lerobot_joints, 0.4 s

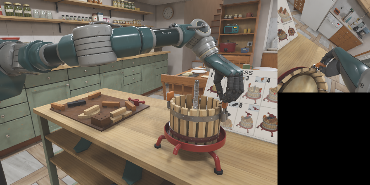R joints 70 113 -70 66 60 -81 72, 135 -836 232, 0 -2 -100, -43 -90 2, 7, tips 16 35 124, 22 57 126, 5 58 125, -12 52 122, -27 54 109. Torso joints 637. Base. Camera -463 -725 414, 92 27 -28, 28 -96 -3
{"j1.pos": 69.9, "j2.pos": 112.7, "j3.pos": -70.2, "j4.pos": 66.2, "j5.pos": 60.4, "j6.pos": -81.1, "j7.pos": 72.2, "grip.pos": 8, "thumb_x.pos": 15.7, "thumb_y.pos": 34.9, "thumb_z.pos": 124.2, "index_x.pos": 21.7, "index_y.pos": 56.6, "index_z.pos": 125.7, "middle_x.pos": 4.6, "middle_y.pos": 58.2, "middle_z.pos": 124.8, "ring_x.pos": -12.2, "ring_y.pos": 51.6, "ring_z.pos": 121.7, "little_x.pos": -27.5, "little_y.pos": 53.6, "little_z.pos": 109.1, "t1.pos": 637.0, "forward.pos": 0.0, "left.pos": 0.0, "turn_left.pos": 0.0}

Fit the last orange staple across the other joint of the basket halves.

{"j1.pos": 70.5, "j2.pos": 112.8, "j3.pos": -74.3, "j4.pos": 66.7, "j5.pos": 61.3, "j6.pos": -78.3, "j7.pos": 74.1, "grip.pos": 0, "thumb_x.pos": 18.1, "thumb_y.pos": 48.2, "thumb_z.pos": 120.0, "index_x.pos": 20.8, "index_y.pos": 47.7, "index_z.pos": 122.8, "middle_x.pos": 4.7, "middle_y.pos": 54.0, "middle_z.pos": 122.9, "ring_x.pos": -12.2, "ring_y.pos": 51.5, "ring_z.pos": 121.7, "little_x.pos": -27.5, "little_y.pos": 53.5, "little_z.pos": 109.1, "t1.pos": 637.0, "forward.pos": 0.0, "left.pos": -0.2, "turn_left.pos": 0.0}
